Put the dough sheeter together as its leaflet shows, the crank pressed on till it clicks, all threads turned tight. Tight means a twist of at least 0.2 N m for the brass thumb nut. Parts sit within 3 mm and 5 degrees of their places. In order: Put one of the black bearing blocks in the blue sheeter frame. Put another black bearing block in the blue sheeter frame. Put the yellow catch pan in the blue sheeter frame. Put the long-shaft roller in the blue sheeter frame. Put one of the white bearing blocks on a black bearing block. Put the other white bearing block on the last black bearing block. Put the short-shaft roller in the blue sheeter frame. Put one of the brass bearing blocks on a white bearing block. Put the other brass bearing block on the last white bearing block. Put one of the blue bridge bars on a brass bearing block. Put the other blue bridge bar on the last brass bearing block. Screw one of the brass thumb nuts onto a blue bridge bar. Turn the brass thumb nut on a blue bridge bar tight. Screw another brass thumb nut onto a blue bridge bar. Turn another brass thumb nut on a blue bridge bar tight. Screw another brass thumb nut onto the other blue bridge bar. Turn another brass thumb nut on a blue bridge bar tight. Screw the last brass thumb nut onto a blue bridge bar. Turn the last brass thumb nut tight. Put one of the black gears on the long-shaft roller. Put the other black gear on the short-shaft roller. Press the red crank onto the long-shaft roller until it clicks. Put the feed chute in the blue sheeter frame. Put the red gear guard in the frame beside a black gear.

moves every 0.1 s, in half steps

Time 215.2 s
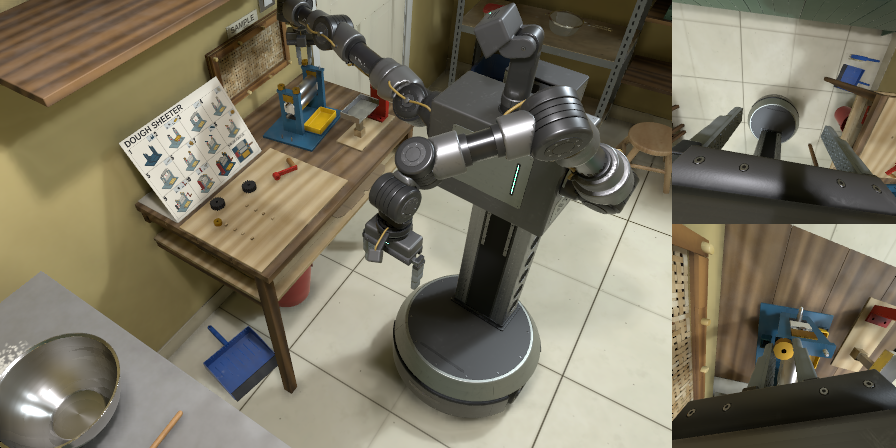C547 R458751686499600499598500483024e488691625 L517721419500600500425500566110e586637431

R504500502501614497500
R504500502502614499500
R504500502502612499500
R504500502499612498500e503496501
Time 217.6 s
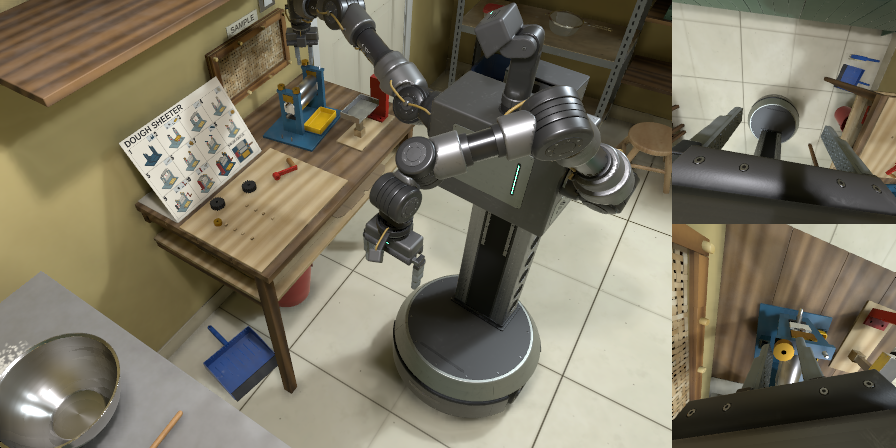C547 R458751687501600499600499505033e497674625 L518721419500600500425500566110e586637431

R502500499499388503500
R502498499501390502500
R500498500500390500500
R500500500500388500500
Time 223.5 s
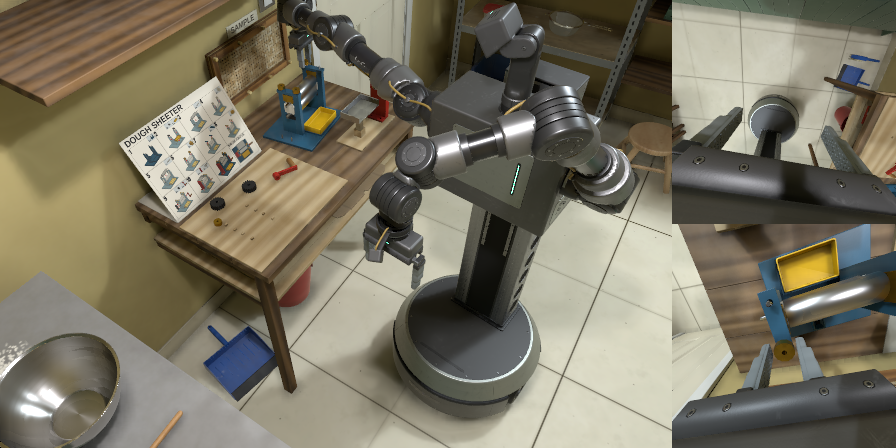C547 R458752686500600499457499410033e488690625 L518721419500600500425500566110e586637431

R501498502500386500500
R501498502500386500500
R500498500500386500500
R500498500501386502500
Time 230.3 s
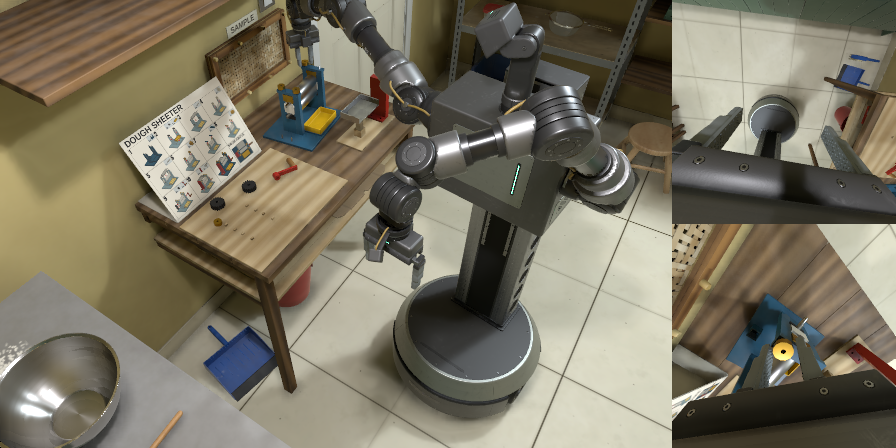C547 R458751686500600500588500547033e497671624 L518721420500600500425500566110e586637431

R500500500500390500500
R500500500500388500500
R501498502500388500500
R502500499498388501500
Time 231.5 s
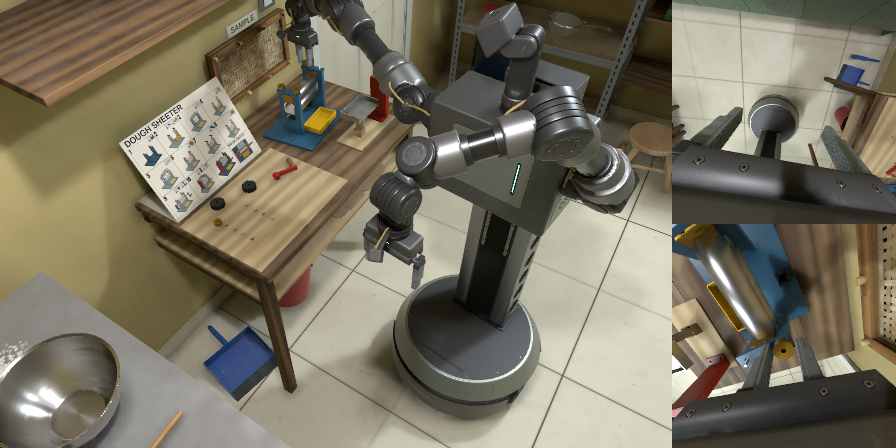C547 R458751686500600500424500565033e496673625 L518721420500600500425500566110e586637431

hold
R500500500500544500483
R500500500500588500500
R502498499500608500500
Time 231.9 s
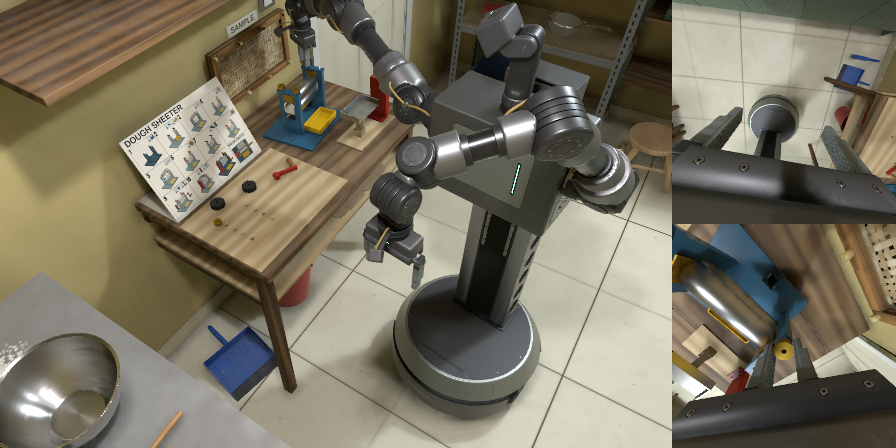C547 R458752686500600499456501590024e496672624 L518721419500600500425500566110e586637431

R501498502500610500500
R501498502500610500500
R501498502500610500500
R501498502500610500500
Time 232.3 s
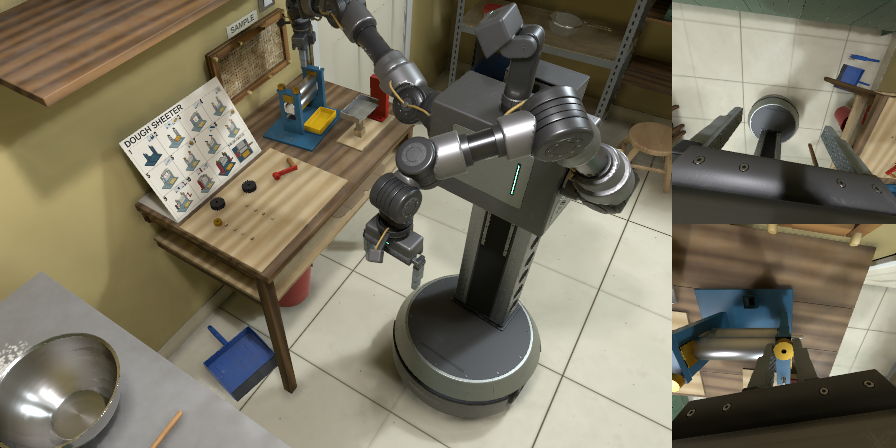C547 R458752686500600499534501594024e497671624 L518721419500600500425500566110e586637431

R501498502502608499500
R501498502502608499500
R501498502502608499500
R501498502502610499500
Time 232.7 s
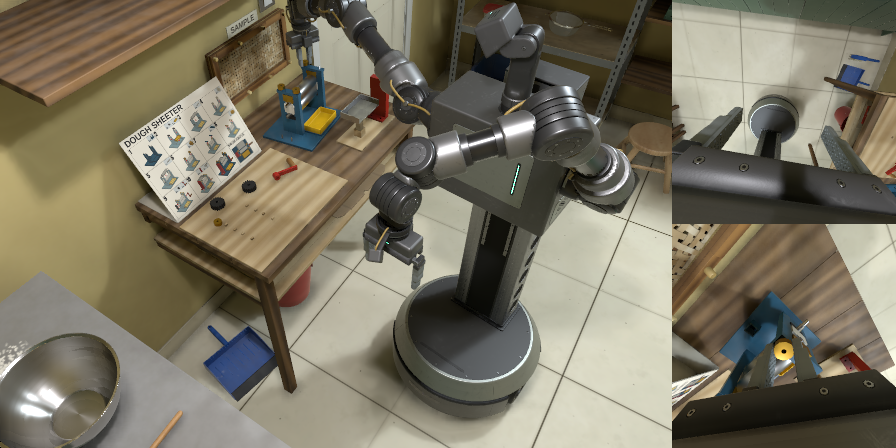C547 R458752686500600499591501542024e498672625 L518721419500600500425500566110e586637431

R501498502500608500500
R501498502500610500500
R501498502499608498500
R501498502499608498500
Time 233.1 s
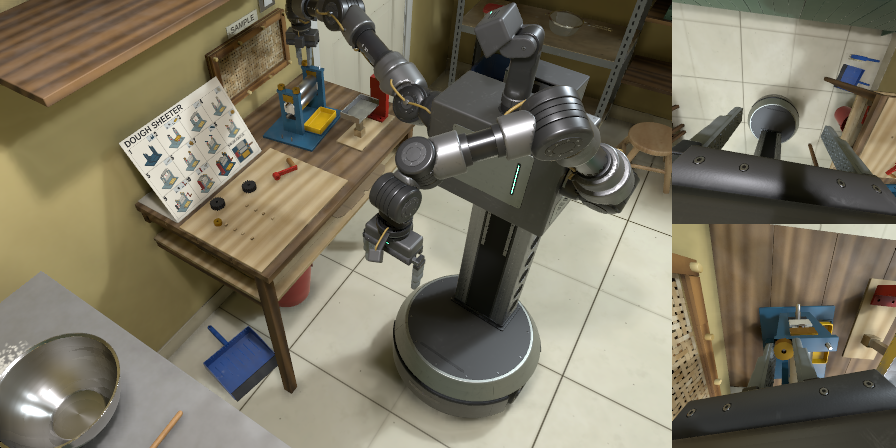C547 R458752686500600499593500464024e496676626 L518721419500600500425500566110e586637431

R503498501502608499500
R503498501502608499500
R503500501501610497500
R503500501499610498500
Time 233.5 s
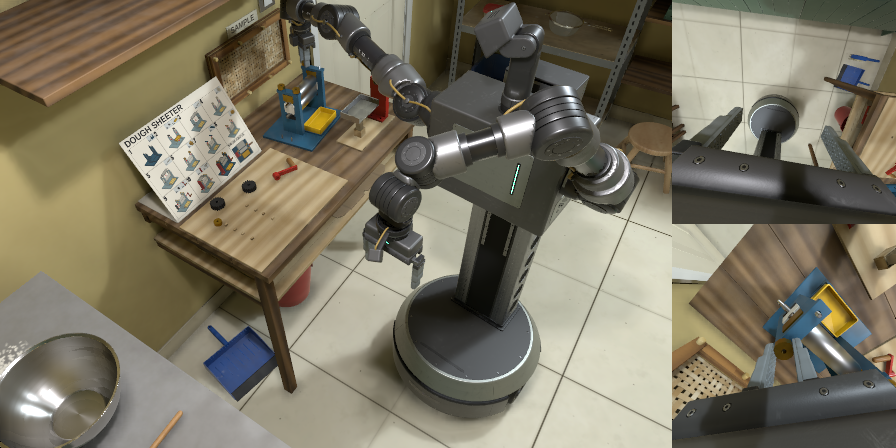C547 R458752686500600499539499408024e492683626 L518721420500600500425500566110e586637431

R503500501500608500500
R503500501502606499500
R503500501502592499510e482532495
R503500501500518500509
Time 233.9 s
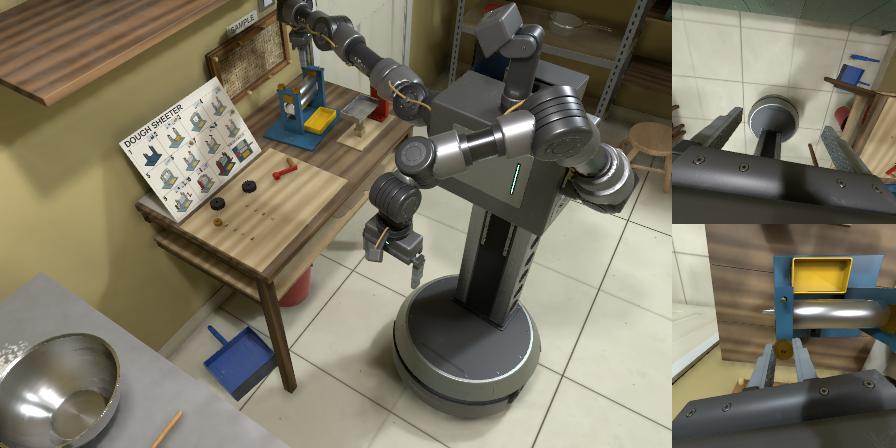C547 R458752686499600499473499404024e488690625 L518721420500600500425500566110e586637431

R503500501500438500500e506490501
R503500501500396500500
R501500502500386500500
R500498500502386499500
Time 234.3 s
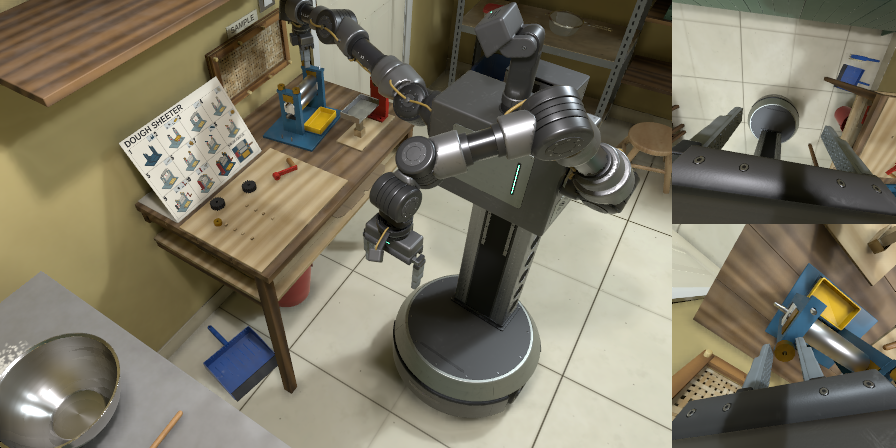C547 R458752687500600499543499410033e490686626 L518721420500600500425500566110e585636430

R500498500500386500500
R500498500501386502500
R502500499501386502500
R500498500501388502500
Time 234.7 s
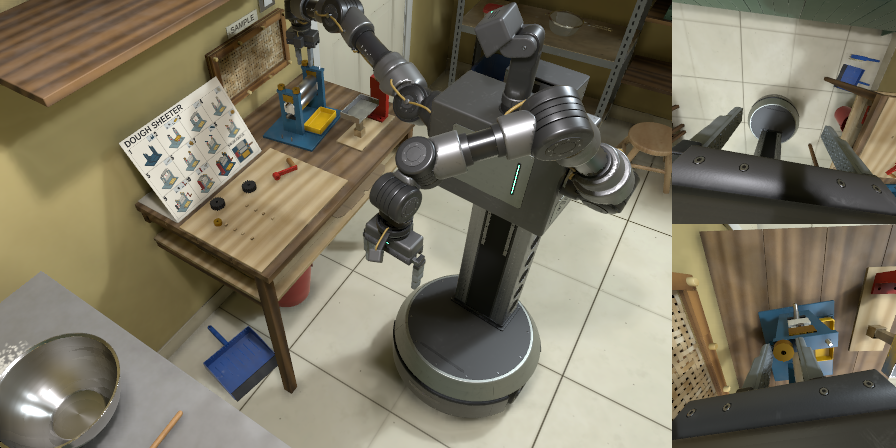C547 R458752686500600500596500471033e495678626 L518721420500600500425500566110e585636430

R500498500500388500500
R500500500500388500500
R500500500498388501500
R500498500498388501500
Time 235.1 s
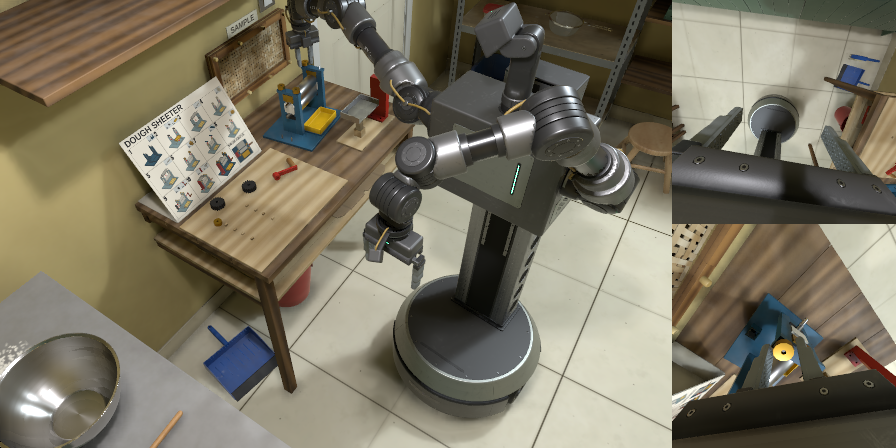C547 R458752686500600499586500551033e497673625 L518721419500600500425500566110e585636430

R500500500501388502500
R500500500501388502500
R500500500500388500500
R500498500500388500500
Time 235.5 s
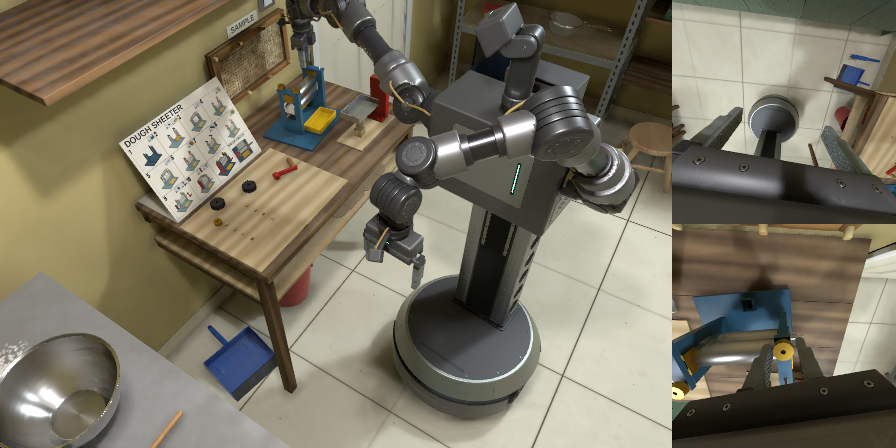C547 R458752686501600500522500598033e497671624 L518721419500600500425500566110e585636430

R500500500498388501500
R502500499498388501500
R502500499498386501500
R500500500500388500500
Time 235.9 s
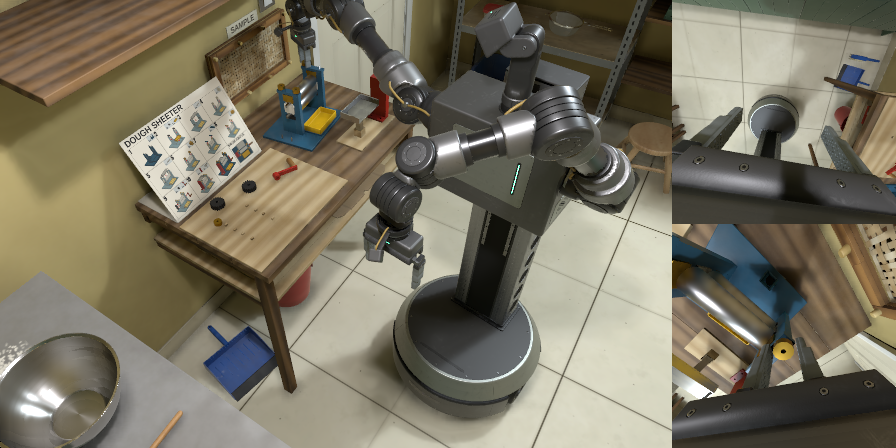C547 R458752686500600499443501582033e496672624 L518721420500600500425500566110e586636430

R500500500500390500500
R500498500498390501500e501506502
R502500499498388501500
R502500499498386501500e503498501
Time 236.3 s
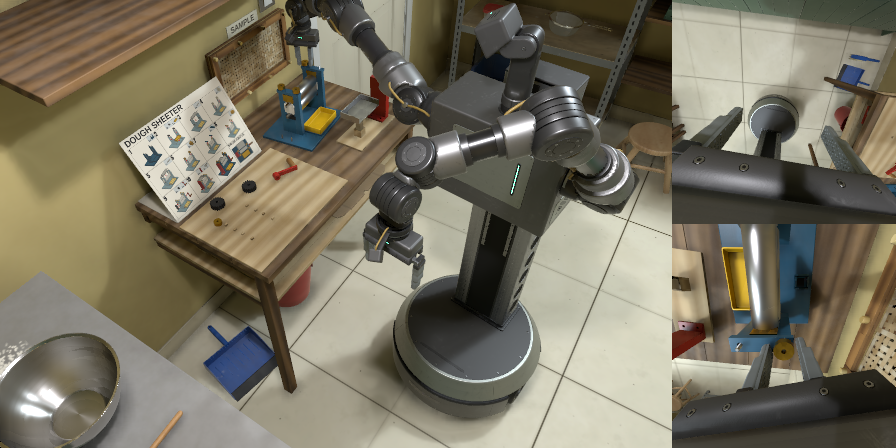C547 R458752686500600499401500514033e496674625 L518721420500600500425500566110e586637431

R500498500500388500500
R499498498500388500500
R500500500501394502500
R500502500500434500500
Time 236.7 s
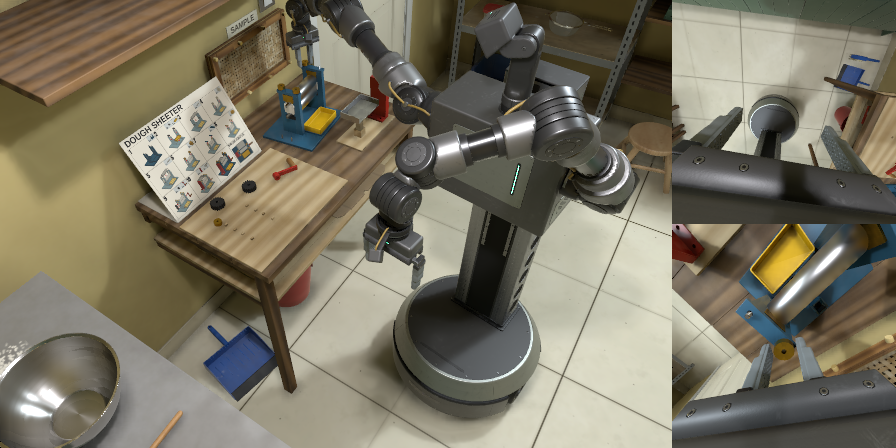C547 R458752686500600500419500442033e496675625 L518721419500600500425500566110e586637431

R502500499500474500500
hold
R502498499
hold
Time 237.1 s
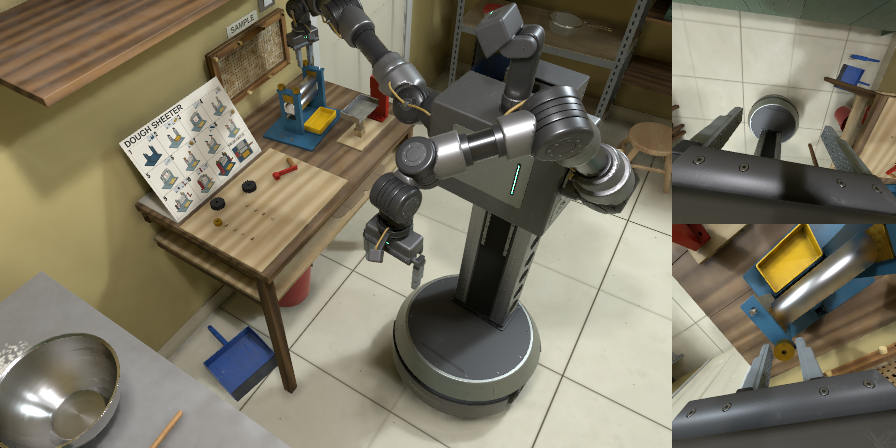C547 R458752686500600500422500438033e496675626 L518721419500600500425500566110e586637431

R501500502500526500483
R501500502500570500500
R500498500500602500500
R502498499500614500500
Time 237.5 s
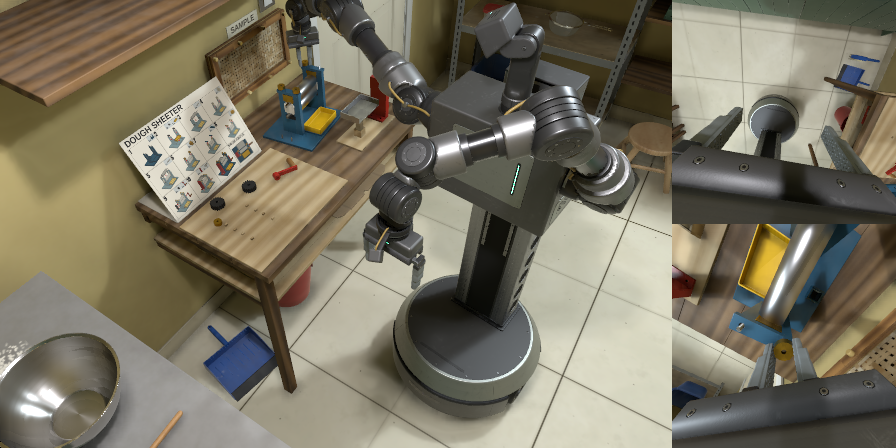C547 R458752686500600500401500486024e496674625 L518721419500600500425500566110e586637431

R502498499500614500500
R502496499500612500500
R502496499500612500490
R500496500500614500500
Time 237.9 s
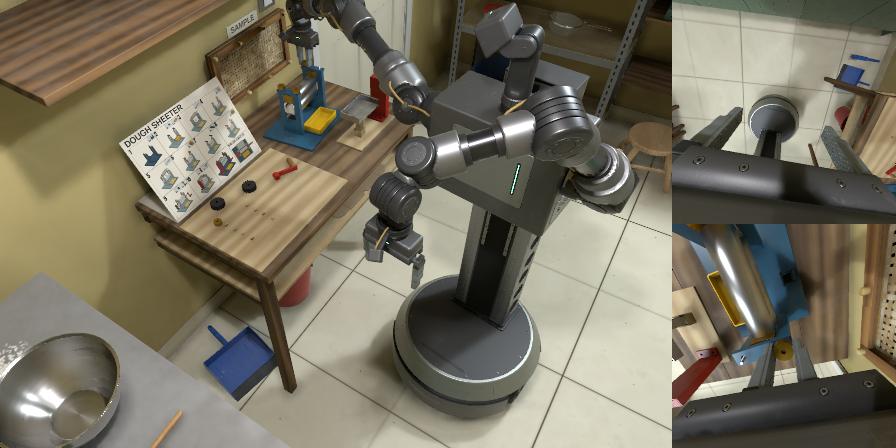C547 R458752686500600500423500564024e497671624 L518721420500600500425500566110e586637431

R500496500500614500500
R500496500500614500500
R500496500500614500500
R500496500500612500500
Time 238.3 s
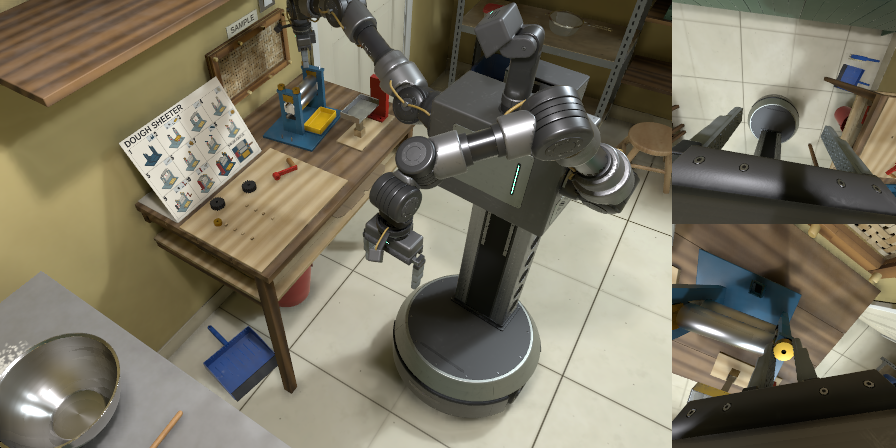C547 R458752686500600500495500600024e497671625 L518721420500600500425500566110e586637431

R501496502500614500500
R501496502500614500500
R501496502500614500500
R501496502500612500500
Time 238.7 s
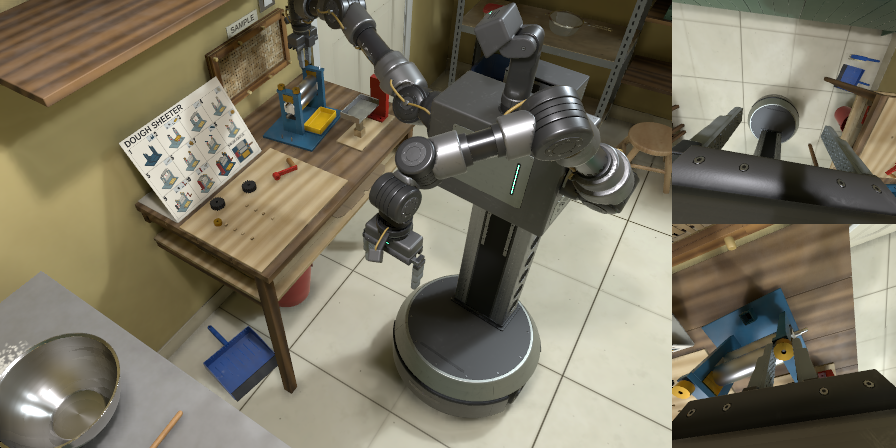C547 R458752686500600500570500571024e497674626 L518721420500600500425500566110e586637431

R501496502500614500500
R501496502500616500500
R501494502500616500500
R501494502500614500500
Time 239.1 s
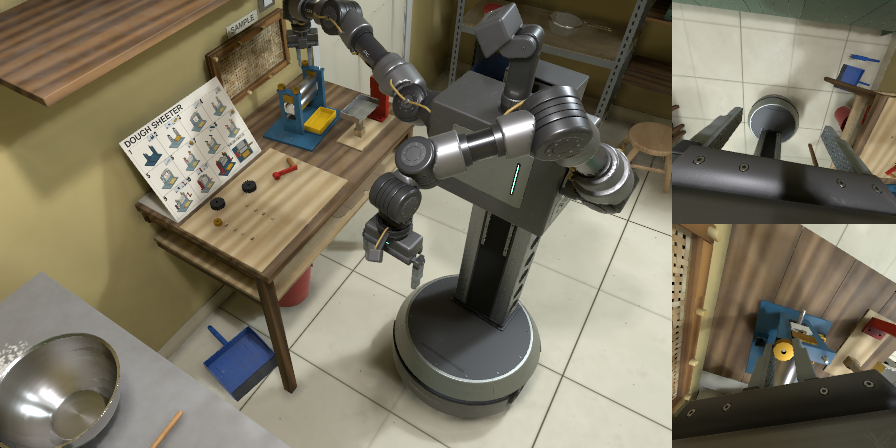C547 R458752686500600499600500496024e494679626 L517721420500600500425500566110e586637431

R502494503500614500500
R502494503502614499500
R504494502502614499500
R504494502502614499500
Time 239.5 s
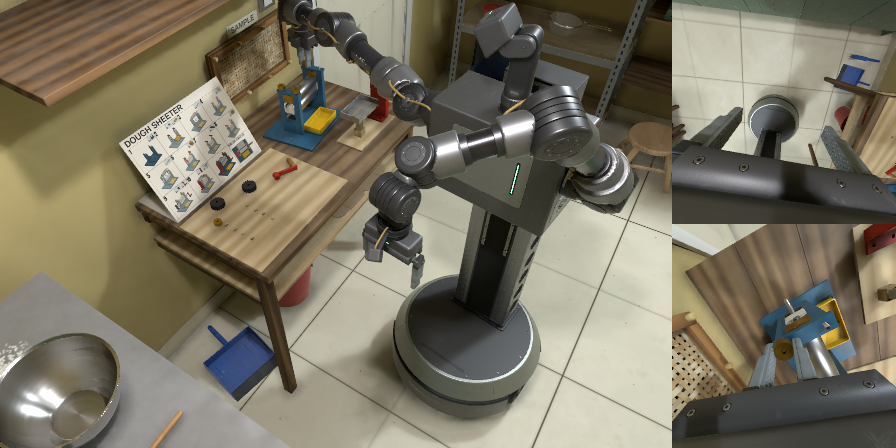C547 R458752686500600499564500423024e489688625 L517721420500600500425500566110e586637431

R504494502502596499500e482532495
R504494502502568499500
R504494502502546499500
R504494502501540497500
